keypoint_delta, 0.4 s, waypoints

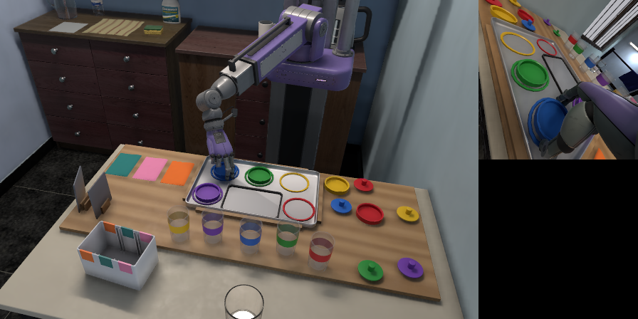R -30 788 1001, 0 100 0, 38 0 -93, 77, tips 16 1 122, 24 94 122, 6 93 123, -8 28 65, -17 31 56. Base. Camera 1662, 1 60 80, 100 -2 0

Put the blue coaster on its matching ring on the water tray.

R502488500494500513506499484t499488500i499509498m500510500r500501506l499501508 B500500500
